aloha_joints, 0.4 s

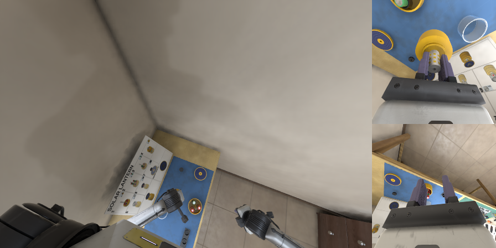R joints 17 62 -84 122 26 -63 -56, 188 -285 209, -1 1 -100, -76 -65 0, 36. L joints -25 9 -40 109 -10 -84 85, 139 57 161, 0 0 -100, -69 72 0, 23. Torso joints 689. Base. Camera 216 21 1014, 39 15 -91, 35 -94 0
[-0.444, 0.153, -0.704, 1.902, -0.178, -1.468, 1.482, 0.25, 0.297, 1.085, -1.458, 2.128, 0.458, -1.100, -0.984, 0.38, 0.689, 0.000, 0.000, 0.000]

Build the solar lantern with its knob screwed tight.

[-0.410, 0.049, -0.855, 2.014, -0.275, -1.700, 1.422, 0.00, 0.297, 1.086, -1.458, 2.129, 0.458, -1.100, -0.984, 0.38, 0.689, 0.000, 0.000, 0.000]
